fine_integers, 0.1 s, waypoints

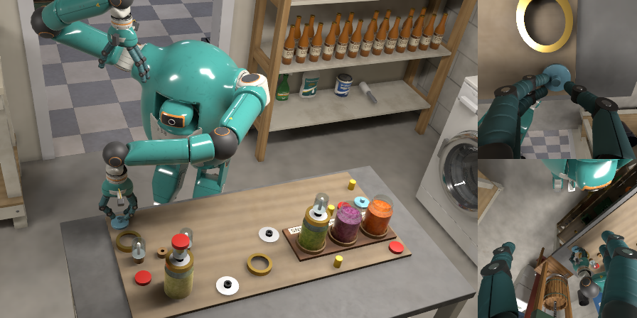R 282 -114 398, 0 0 -100, 0 100 0, 126, tips 0 -75 146, 12 74 147, -12 74 147. L 531 -4 55, 0 0 -100, 56 -83 0, 23, tips 0 19 146, 12 -20 147, -12 -22 146. Base. Camera 1560 622 1259, -75 -20 -63, -34 94 10
28201,-11435,39774,11,31397,26,12610,0,-7490,14558,1151,7364,14674,-1151,7364,14674,53061,-365,5518,-30024,-9240,2,2273,0,1860,14576,1151,-2035,14651,-1151,-2210,14626,0,0,0

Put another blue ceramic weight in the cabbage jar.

28205,-11472,39848,9,31387,-8,12610,0,-7487,14559,1151,7361,14675,-1151,7361,14675,53057,-360,4298,-30024,-9233,-4,1029,0,1079,14576,1152,-1393,14652,-1151,-1699,14625,29,-26,-2
